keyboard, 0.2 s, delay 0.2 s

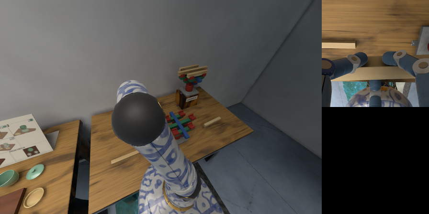R -116 549 414, -1 100 1, 100 1 -10, 29, tips 0 -21 146, 19 9 146, -22 13 147. Base. Head -24 45. Camera 802, 0 70 71, 100 0 0

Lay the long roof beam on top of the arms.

> d52 r11 w11 x15
